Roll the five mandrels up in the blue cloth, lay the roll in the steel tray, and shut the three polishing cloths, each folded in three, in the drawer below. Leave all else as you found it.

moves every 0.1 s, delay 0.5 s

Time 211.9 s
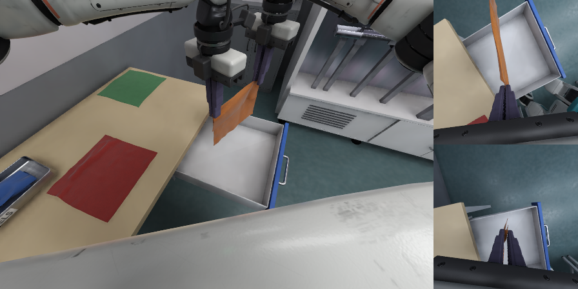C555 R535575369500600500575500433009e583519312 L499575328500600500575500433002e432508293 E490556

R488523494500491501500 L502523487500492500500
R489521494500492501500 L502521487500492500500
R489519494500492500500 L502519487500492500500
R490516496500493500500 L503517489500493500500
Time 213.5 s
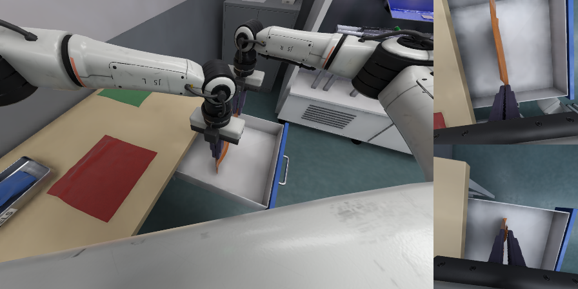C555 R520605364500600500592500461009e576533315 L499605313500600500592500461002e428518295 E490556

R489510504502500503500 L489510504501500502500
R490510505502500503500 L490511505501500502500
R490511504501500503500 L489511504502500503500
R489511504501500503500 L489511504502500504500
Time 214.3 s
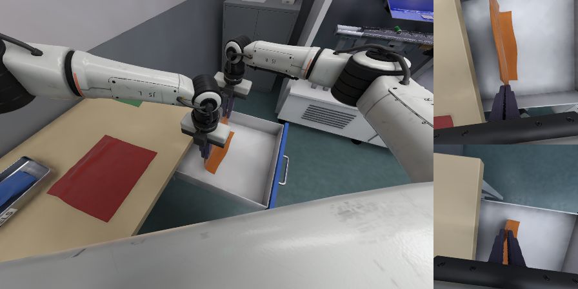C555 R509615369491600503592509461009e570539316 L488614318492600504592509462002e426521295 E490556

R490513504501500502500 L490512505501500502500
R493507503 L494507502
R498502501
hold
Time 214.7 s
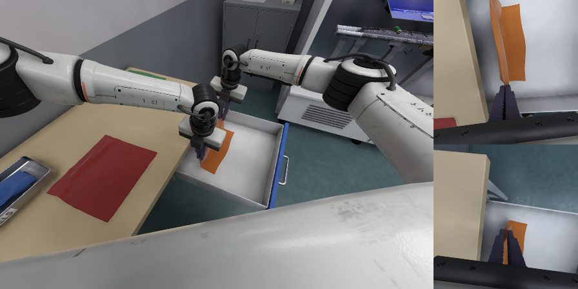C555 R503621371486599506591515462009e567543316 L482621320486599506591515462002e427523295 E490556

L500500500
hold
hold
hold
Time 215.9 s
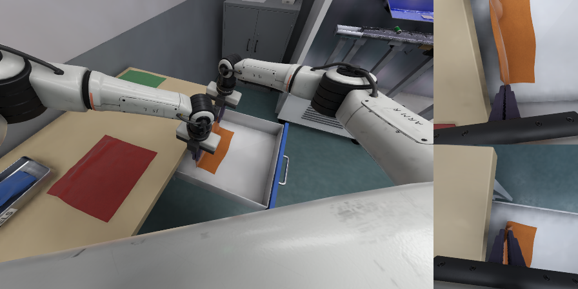C555 R501624372484599507591517462009e564545315 L480624322484599506591517462002e426525295 E490556

R512506493501500504500 L512507493502500505500
R512508494501500505500 L512507494502500504500
R511509494502500505500 L511508494502500504500
R510511494502500504500 L510510494502500504500
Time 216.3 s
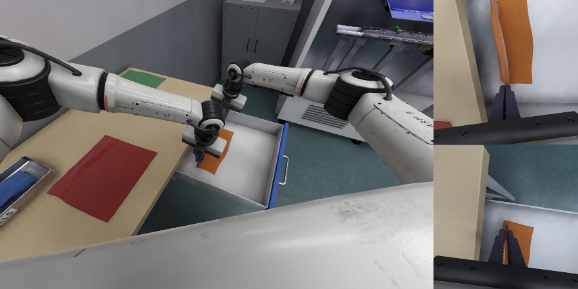C555 R505626370477597510589525463009e575547314 L484626319478597509590524463002e435525297 E490556

R509511496502500504500e509504497 L509512496502500504500e518514499
R508512497501499505500e514506493 L507512497502500505500e515518497
R506512497502499505500 L505511498502500505500e515519498
R504512498502500504500 L504511499502500505500e511515497
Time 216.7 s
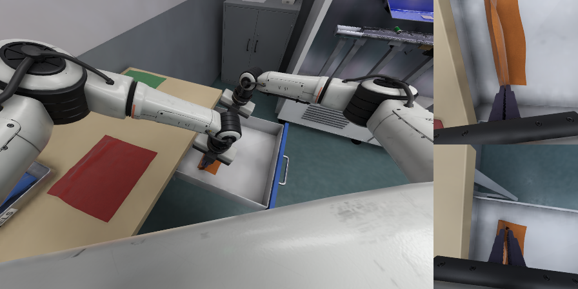C555 R510629367471595512587532463009e585549310 L489629316471595512588532464002e444528297 E490556

R502508500502500504500 L503509499502500504500e511514497
R501505500 L501506499
hold
R500500500
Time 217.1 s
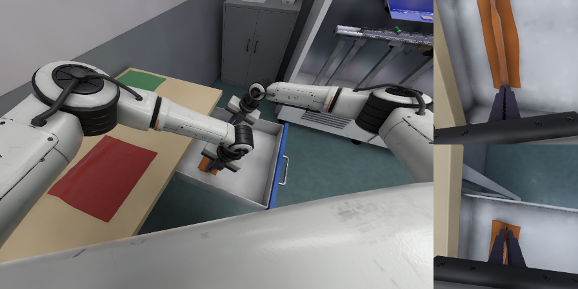C555 R514635365463592515585539465009e591551307 L492635315464592515585540465002e451535296 E490556

hold
R501500500500501500507 L500500500500500500514
hold
R500501500 L501500500499501501500e498506499
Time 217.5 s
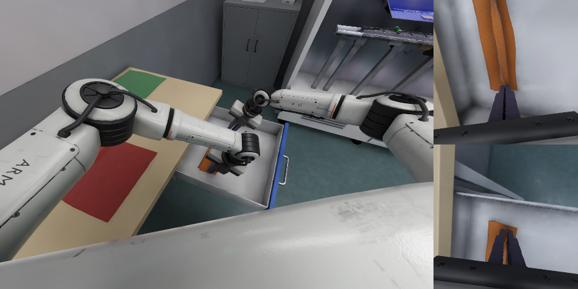C555 R514637365461591516584542466009e593553305 L493637314461591516584542466002e454539295 E490556

R500501499 Le497509499
L501501500500500500500
R501500500499500499500 L501500500500500499500
R502500500499500498500 L502500499499500497500
R504501498498500493500 L504501498497500493500
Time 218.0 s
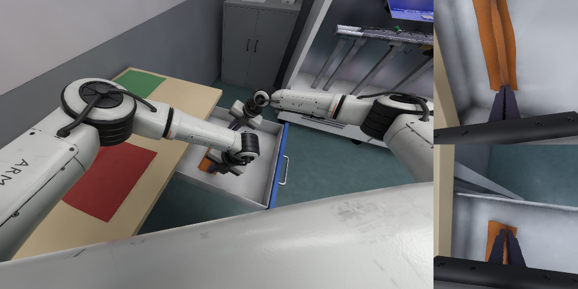C555 R514637365461591516583542465015e593553305 L493637314461591516584542465004e454540295 E490556

R507501496496500489500 L508501497496500490500
R510501496495500488500 L511502496495500488500
R513502495495500487500 L512502495495500487500
R514501495495500488500 L513502494495500488500
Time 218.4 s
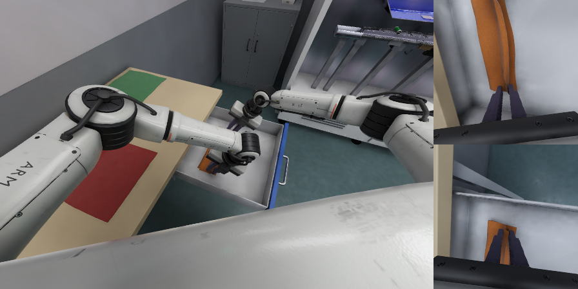C555 R515637365462591516584541465016e593553305 L494637314462591516584541465016e453541295 E490556

R514501495495500489500 L514501494496500489500
R515500494496500491500 L515500494497500491500
R514496494497500493500 L514496494497500493500
R512485495498500495500 L511485495497500495500
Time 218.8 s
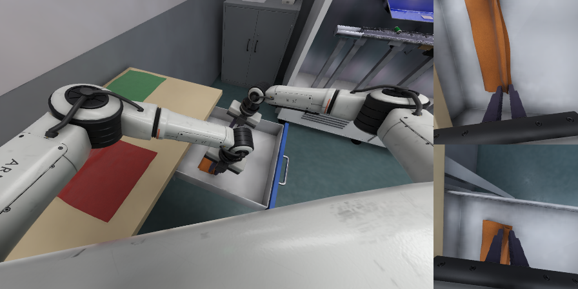C555 R518638363477597510589526463016e587550309 L497638313477597510589525462016e444542296 E490556

R508473496498500496500 L508473497498500496500
R504463498498500496500 L504463498498500496500
R500458500498500496500 L501458499498500496500
R497455501499500497500 L498456501
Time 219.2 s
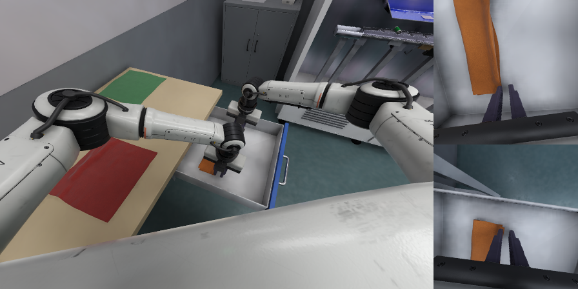C555 R525638360492600504592509461016e584548311 L504638310492600504592509461016e440543296 E490556

R495458501 L496459502
R497475501 L497475501500500500500
R499493500 L499492501
R500500500 L500500500
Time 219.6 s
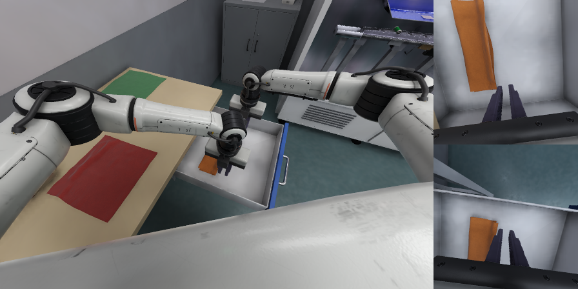C555 R528625359498600501592502461016e585540312 L506625309499600501592502461016e435536297 E490556

hold
R499497500500500500534 L499497499500500500534
R494482499 L494481499
R489464497 L489464498
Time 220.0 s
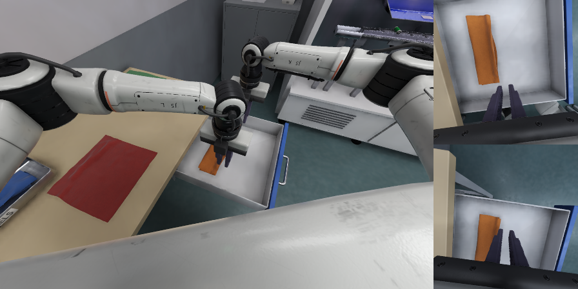C555 R526611360500600500592500461016e585535312 L505611309500600500592500461016e432530297 E490556

R486455496 L486457496
R487458496 L487459496
R492475498 L493475498
L498492500
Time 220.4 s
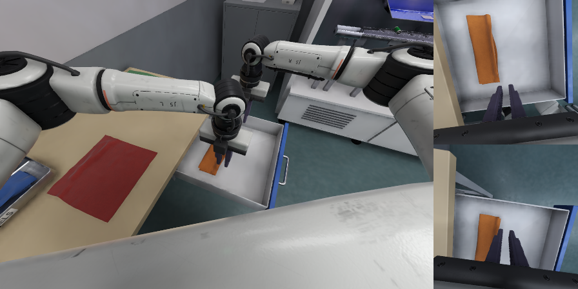C556 R525608359500600500592500461022e584534312 L504607309500600500592500461016e431528296 E490556

L500500500
hold
R500500500
hold
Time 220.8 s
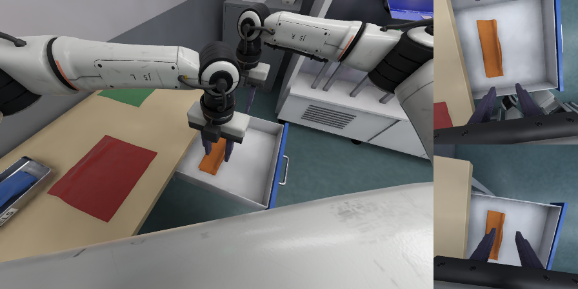C555 R520592358500600501592501461050e581527314 L500592308500600501592500461050e425520295 E490556

B500500505
B500500518
B500500535
R498500500 L498500500 B500500550
R498500500500499500500 B500500559
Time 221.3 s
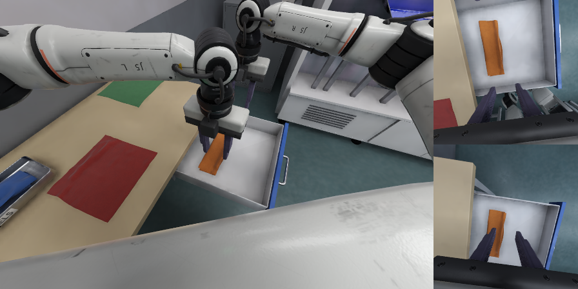C555 R520591358500600500592500461050e581527314 L499591308500600500592500461050e425520295 E490556

B500500562
B500500558
B500500548
B500500533
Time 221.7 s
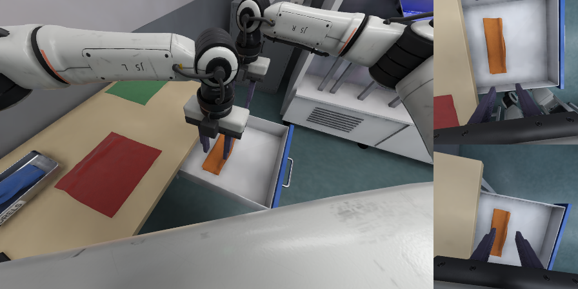C555 R520591358500600500592500461050e581527314 L499591308500600500592500461050e425520295 E490556

L501500500 B500500515
R502500500 L502500500
hold
hold
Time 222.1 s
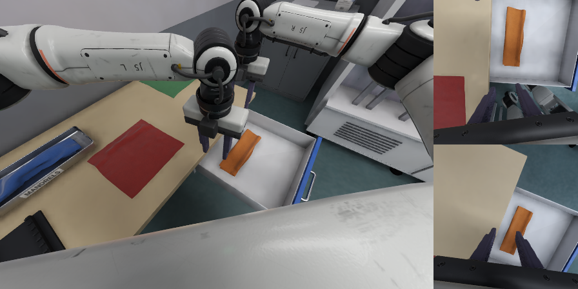C555 R520591358500600500592500462050e581527314 L499591308500600500592500461050e425520295 E490556

hold
R485502496500502500500 L483502498500502500500
R472505492500504500500 L466505496500504500500
R465506490500504500500 L458506495500504500500
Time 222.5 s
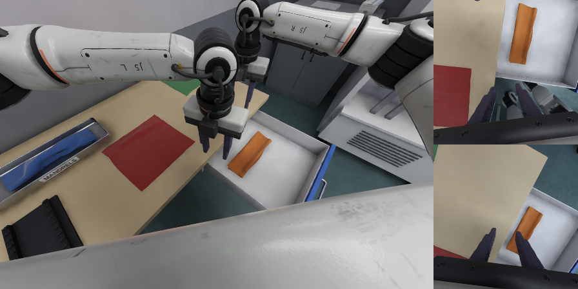C555 R520591358500600500592500462050e581527314 L499591308500600500592500461050e425520295 E490556

R466506490500505500500 L458506495500504500500
R467506490500505500500 L460506495500504500500
R466506490500504500500 L460506495499504500500
R466505490500504500500 L460506495499505501500
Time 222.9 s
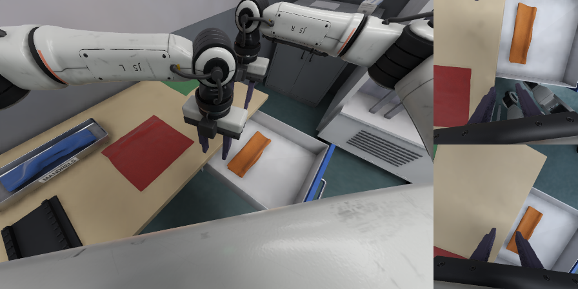C555 R514592356500600500591500459050e577527315 L492592307500600500591500458050e418520293 E490556

R467505490500505500500 L460505495500505501500
R467506491500505500500 L460505495500504500500
R467506491500504500500 L460506495500504500500
R466505491500504500500 L460506496500504501500
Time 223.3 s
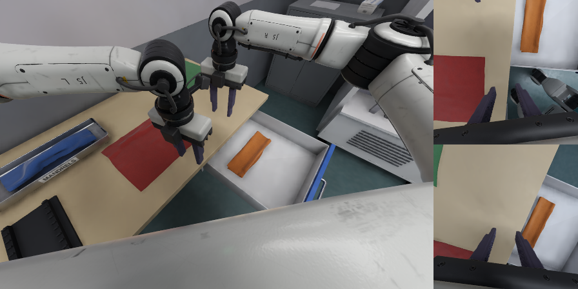C555 R499595352500600500588500453050e565528317 L474595305501600500588500453050e401522286 E490556

R467505491501504501500 L460506496499504501500
R467506490501504501500 L460505495499504500500e476501469
R467506490500505500500 L460505495500504500500
R466505490500505500500 L460505495500505501500
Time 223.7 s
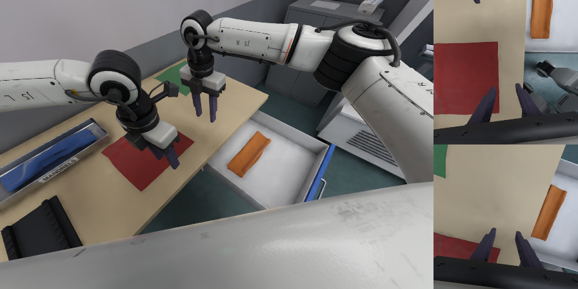C555 R486597349500600500585499447050e552530317 L458597303501600500585500448050e386525274 E490556

R469507491500504500500 L462508495500504501500
R481515495 L477516497500502500500
R494522499 L493522499
R500516501 L500515501
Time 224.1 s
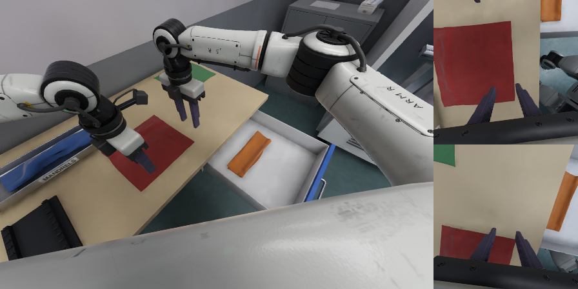C555 R469600344500600500581500441050e538531314 L438600301501600500581500441050e375526260 E490556

L501505501500500501500
R500500500
hold
hold
